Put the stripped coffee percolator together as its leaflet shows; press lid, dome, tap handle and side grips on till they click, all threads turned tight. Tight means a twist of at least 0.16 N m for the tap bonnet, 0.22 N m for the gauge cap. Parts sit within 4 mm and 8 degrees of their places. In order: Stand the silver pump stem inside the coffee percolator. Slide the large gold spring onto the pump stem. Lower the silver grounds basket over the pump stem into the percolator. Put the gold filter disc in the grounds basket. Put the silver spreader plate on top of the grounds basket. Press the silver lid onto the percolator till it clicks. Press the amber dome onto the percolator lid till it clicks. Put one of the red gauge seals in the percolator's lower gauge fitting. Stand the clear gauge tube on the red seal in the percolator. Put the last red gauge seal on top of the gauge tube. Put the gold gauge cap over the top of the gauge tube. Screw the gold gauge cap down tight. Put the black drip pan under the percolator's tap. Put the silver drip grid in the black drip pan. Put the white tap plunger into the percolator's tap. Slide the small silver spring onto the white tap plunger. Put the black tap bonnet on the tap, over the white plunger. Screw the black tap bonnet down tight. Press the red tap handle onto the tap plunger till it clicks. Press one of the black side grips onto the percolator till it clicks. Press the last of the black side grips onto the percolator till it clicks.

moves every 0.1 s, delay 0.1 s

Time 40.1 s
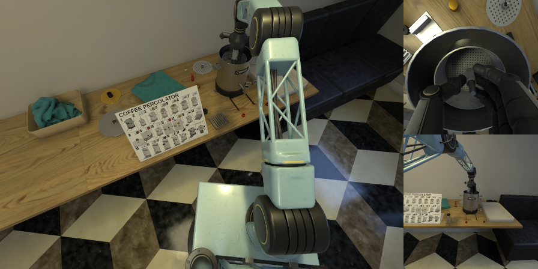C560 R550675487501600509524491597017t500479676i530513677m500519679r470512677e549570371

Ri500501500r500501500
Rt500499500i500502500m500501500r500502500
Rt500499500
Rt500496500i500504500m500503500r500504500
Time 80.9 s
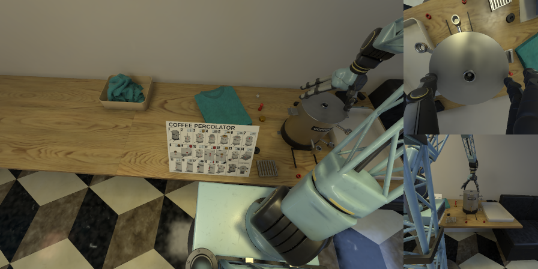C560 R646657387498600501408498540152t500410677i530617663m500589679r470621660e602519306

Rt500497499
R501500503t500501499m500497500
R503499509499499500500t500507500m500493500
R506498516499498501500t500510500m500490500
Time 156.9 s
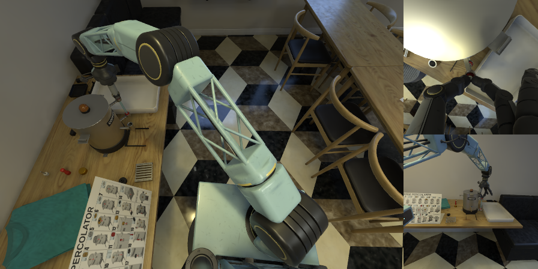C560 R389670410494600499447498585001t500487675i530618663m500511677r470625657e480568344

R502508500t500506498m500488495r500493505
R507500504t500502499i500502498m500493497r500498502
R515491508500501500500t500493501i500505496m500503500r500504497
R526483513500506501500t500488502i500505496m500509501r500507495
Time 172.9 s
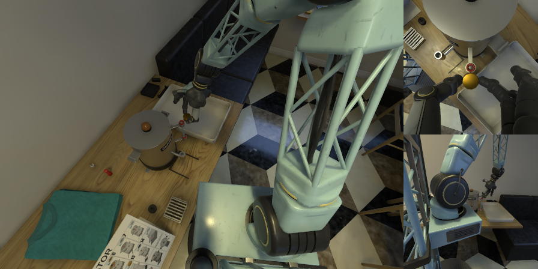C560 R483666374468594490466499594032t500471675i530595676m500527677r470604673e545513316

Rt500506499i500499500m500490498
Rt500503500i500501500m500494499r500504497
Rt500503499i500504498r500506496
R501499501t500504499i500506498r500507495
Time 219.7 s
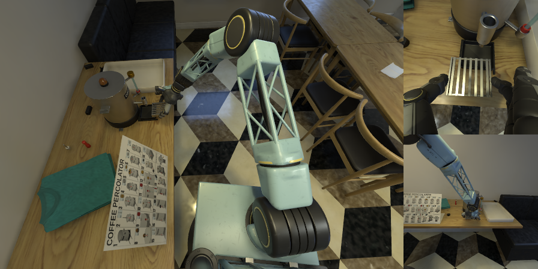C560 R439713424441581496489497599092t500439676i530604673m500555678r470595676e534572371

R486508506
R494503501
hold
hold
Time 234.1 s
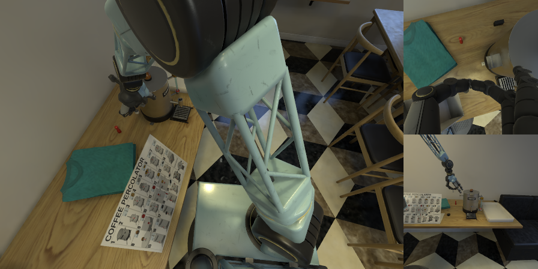C560 R427658379471594519550498587001t500485657i530600675m500510659r470599675e499518297

R568484517500492500500e541484503
R564489519499492499500e529490503
R559498524499492499500e522497512
R551511534499492499500e516506526
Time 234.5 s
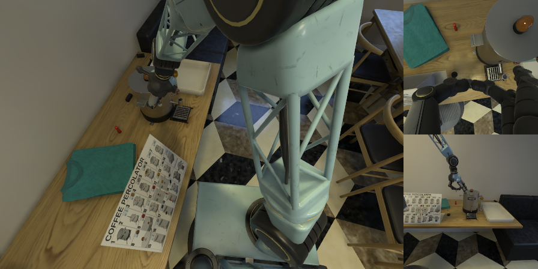C560 R454652386469594515539498592001t500485657i530600675m500510659r470599675e517511300

R543523541500492500500e509514540
R531535547499493500500
R522544550500494500500
R516548551500495500500
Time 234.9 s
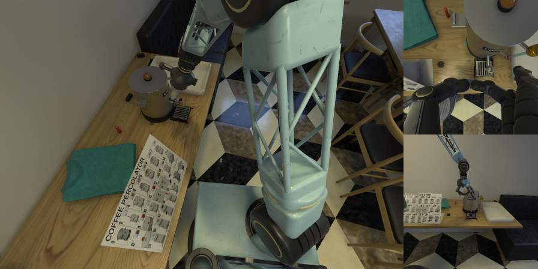C560 R470663403468594511529499596001t500485657i530600675m500510659r470599675e521516314

R513548549501495500500
R509542538
R506534525501498500500
R502519511
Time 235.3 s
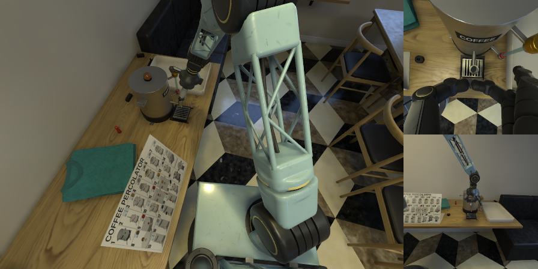C560 R475681420467594509523499597001t500485657i530600675m500510659r470599675e521531336

R500507504
hold
hold
hold
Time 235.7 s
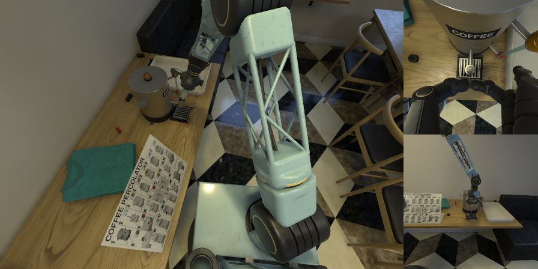C560 R475685423467594509522498598001t500485657i530600675m500510659r470599675e521535341

hold
hold
hold
hold
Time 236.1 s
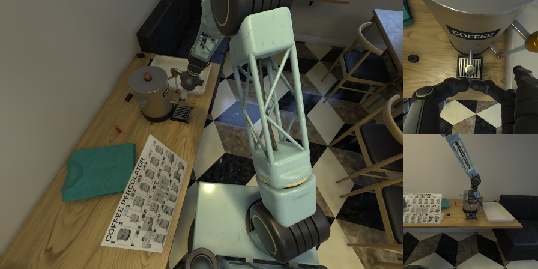C560 R475685423467594509522498597001t500485657i530600675m500510659r470599675e521535341

R491500502501500500500
R484502504501500499500
R480503505502500498500
R484503505
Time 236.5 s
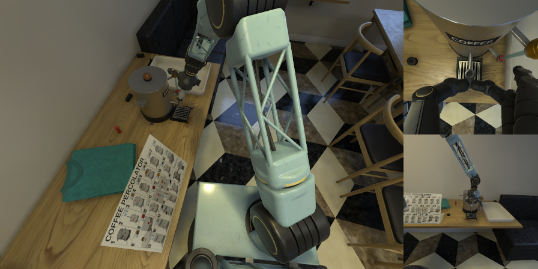C560 R471685424468594510522497597001t500485657i530600675m500510659r470599675e519536341

R491505502
R497508501501500500500
R500511500
R500512500
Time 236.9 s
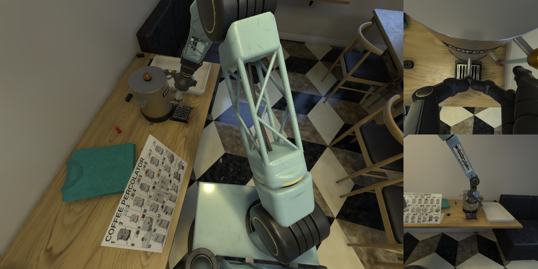C560 R468688425469594512522495597001t500485657i530600675m500510659r470599675e515538341

R500516500
R500518500m500495498
R500512500t500501500m500498500
R501504500t500499500m500501500
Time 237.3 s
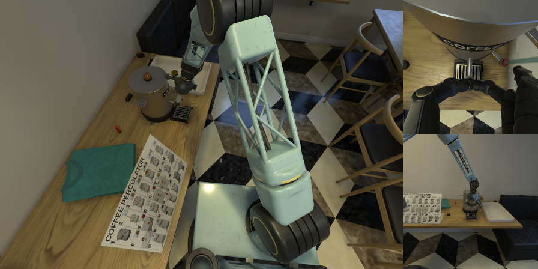C560 R468694425469594512522495597001t500485657i530600675m500510660r470599675e515542344

hold
Rt500499500m500501499
Rt500499499m500501499
Rt500496500m500503500
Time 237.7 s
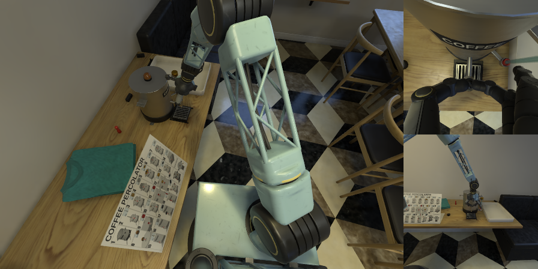C560 R468695425469594512522495597004t500484657i530600675m500512660r470599675e515542345

Rt500492500i500508495m500509500r500508495
Ri500514491m500508500r500514491
Rt500496500i500515490r500515490
Rt500498501i500515489r500516489
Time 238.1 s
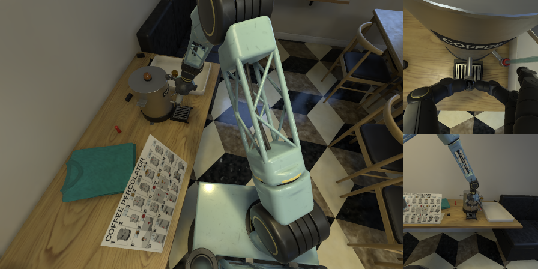C560 R468694425469594512522495597016t500479657i530606671m500518660r470606671e515542345

Rt500500501i500512490r500513490
Ri500509493
Rr500504497
Ri500503498r500504496
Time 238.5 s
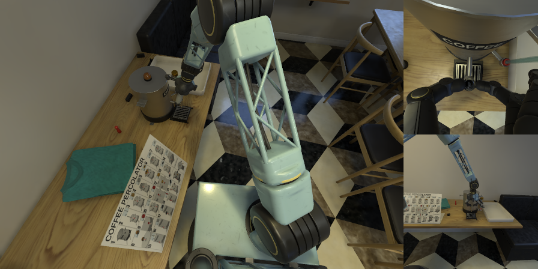C560 R468694425469594512522495597019t500477658i530623658m500520660r470621660e515542345

Rr500503497
hold
hold
hold
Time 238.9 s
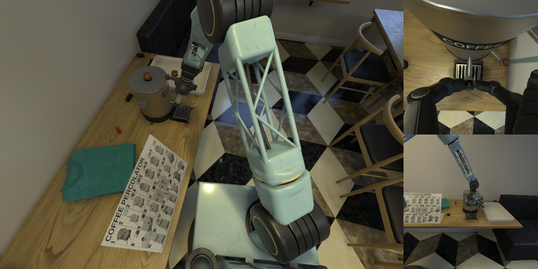C560 R468694425469594512522495597019t500477658i530625657m500520660r470624657e515542345

R500501500
Rt500501501
hold
hold
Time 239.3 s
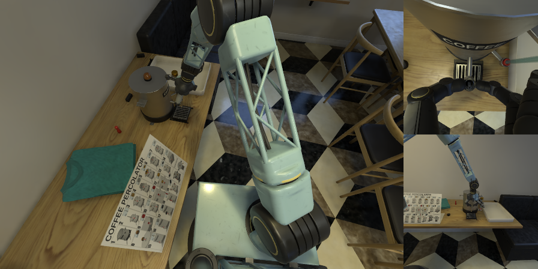C560 R468694425469594512522495597019t500478658i530625657m500520660r470624657e515542345

R503490500t500497501m500502501
R507480497e502487487
R517475486
R525479474t500499500m500501500
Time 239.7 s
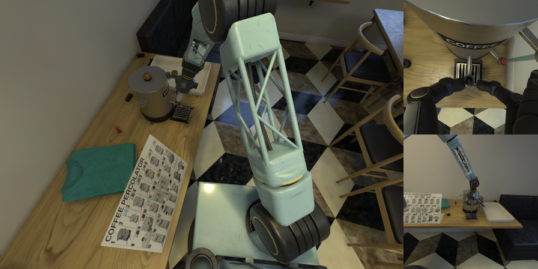C560 R469691424469594512522495597021t500477658i530625657m500521660r470624657e516539343

R524488471
R517495474
R508500484
R503501493
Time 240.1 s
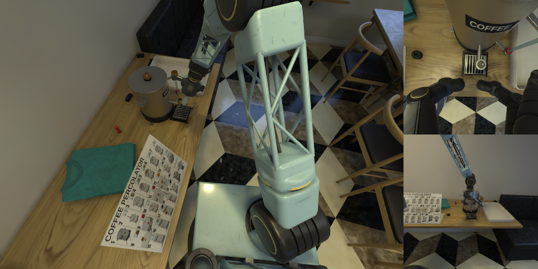C560 R478685413469594512522495597023t500476658i530625657m500522660r470624657e522530336

hold
hold
B501500500
B506500497
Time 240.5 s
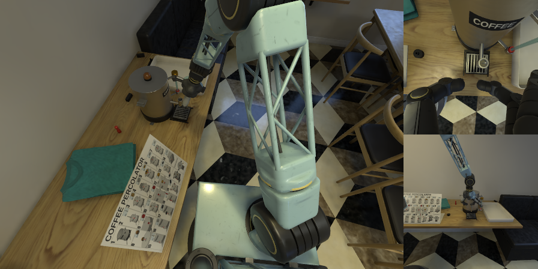C560 R478685412469594512522495597023t500476658i530625657m500522660r470624657e523530335

B516500491
B528499482
B539499470
R503500503 B549498463
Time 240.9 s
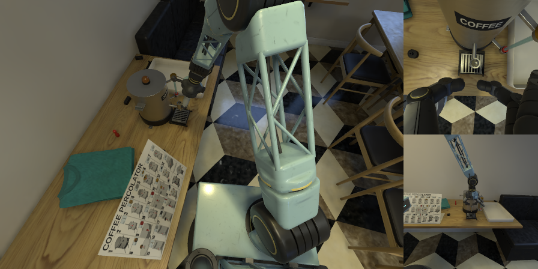C560 R478685413469594512522495597023t500476658i530625657m500522660r470624657e523530336

B558497459
B564496456
B569496456
R501500500 B571496457
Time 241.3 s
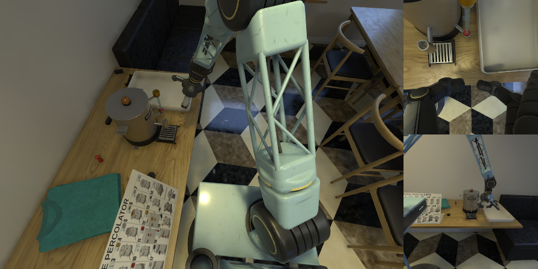C560 R479685413469594512522495597023t500476658i530625657m500522660r470624657e521530331

B571495458
B568495459
B564496464
B558497470
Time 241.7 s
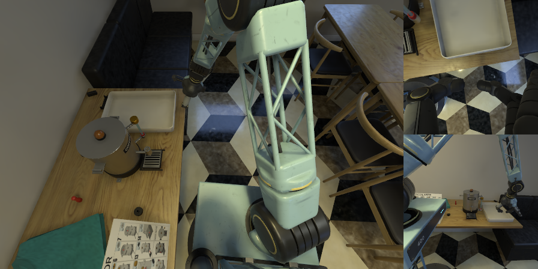C560 R479685413469594512522495597023t500476658i530625657m500522660r470624657e521530332

B550497475
B540497479
R500499498 B529498487
R498499498 B516498495
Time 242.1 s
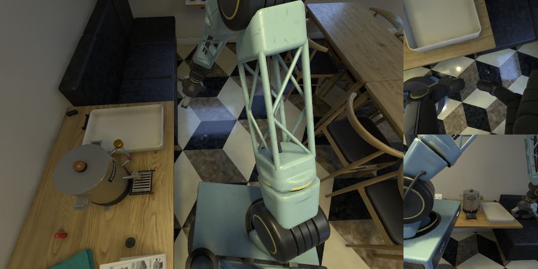C560 R479685413469594512522495597023t500476658i530625657m500522660r470624657e522530333

B507498502
R499499498 B507498509
B516498520
B527499534
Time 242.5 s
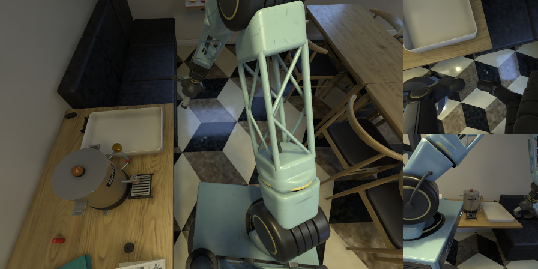C560 R478685413469594512522495597023t500476658i530625657m500522660r470624657e523530336

R499501501 B536500549
B543501562
R498500499 B549502571
B555503579
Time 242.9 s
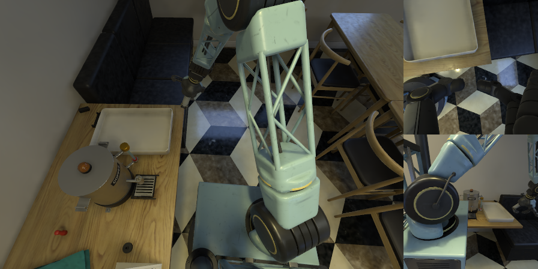C560 R478685412469594512522495597023t500476658i530625657m500522660r470624657e525530334

B560504584
R499500500 B563505586
B564506587
B563506585
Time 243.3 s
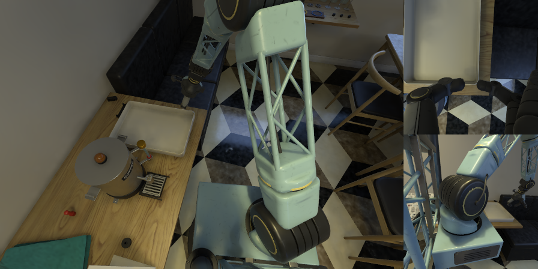C560 R477685412469594512522495597023t500476658i530625657m500522660r470624657e525530333

B561506581
B557505574
B552505566
B545504557
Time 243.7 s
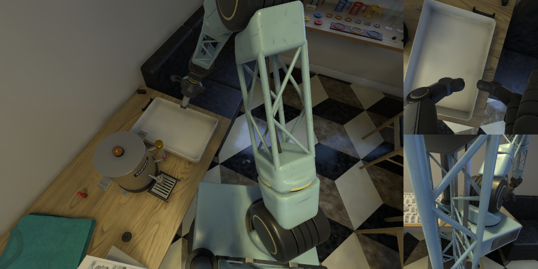C560 R477685412469594512522495597023t500476658i530625657m500522660r470624657e524530333

B538503547
R502499500 B529503534
B519502522
B509502509
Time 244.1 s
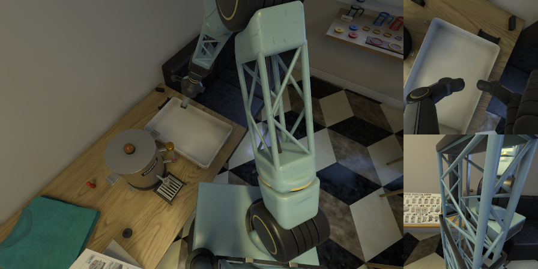C560 R478685412469594512522495597023t500476658i530625657m500522660r470624657e523530334

R502499500
hold
hold
hold
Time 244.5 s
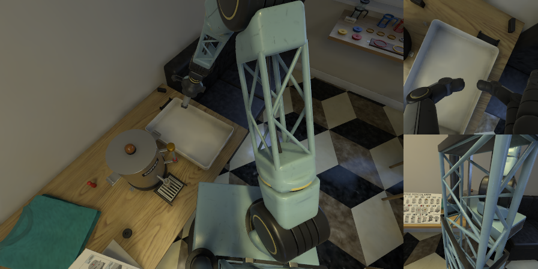C560 R478685413469594512522495597023t500476658i530625657m500522660r470624657e523530335

R489505494500496499500 B500500500
R477512486500492498500
R463519479500486497500
R456522475500481496500
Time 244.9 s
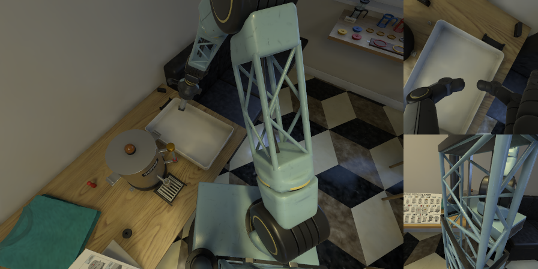C560 R472688409470595509515495599023t500476658i530625657m500522660r470624657e520531336

R453523474500477495500
R453524473500475494500
R454523474501474494500
R455522474502473494500
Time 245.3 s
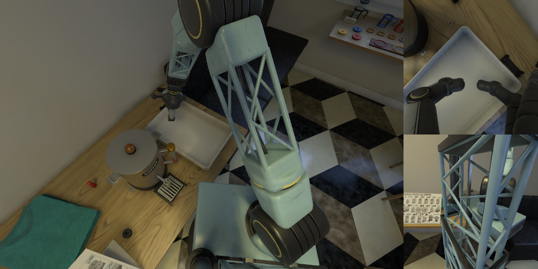C560 R454698398475597500482495598023t500476658i530625657m500522660r470624657e508538337

R455522474503472494500
R455523474503472495500
R454523474504473495500e460522489
R455523474504475496500e459522486
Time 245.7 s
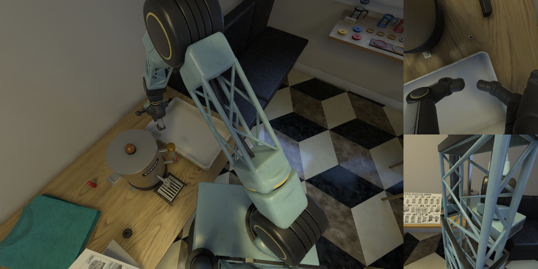C560 R435707388484599496445495583023t500476658i530625657m500522660r470624657e492546335

R453523472504477496500
R455524473504480497500
R465525480503485498500
R479523487502491499500
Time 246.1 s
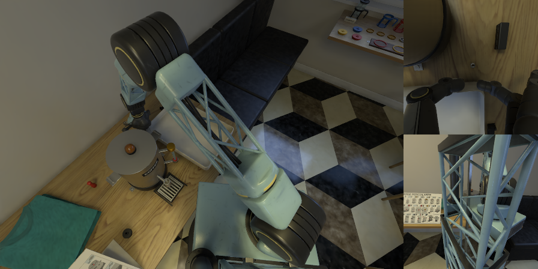C560 R417717377491600497421495562023t500476658i530625657m500522660r470624657e476556329

R492515495501496500500
R498505499
hold
hold
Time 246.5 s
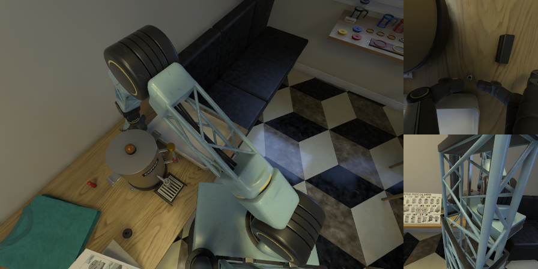C560 R413722375492600498418494557023t500476658i530625657m500522660r470624657e470562328

hold
hold
hold
R501499500
